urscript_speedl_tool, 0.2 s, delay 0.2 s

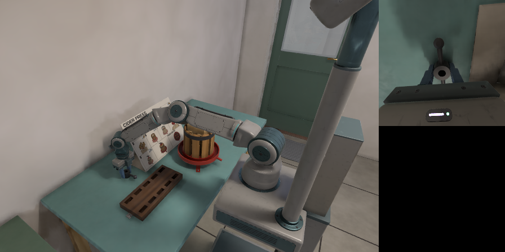R -333 875 916, 1 100 0, 52 0 85, 38. Base. Camera 894, 1 53 85, 100 -1 0

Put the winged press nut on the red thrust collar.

speedl(in_tool([-0.016, -0.021, -0.079, 0.00, 0.00, 0.00]), a=5)
rq_move(255)
set_base([0.000, 0.000, 0.00])
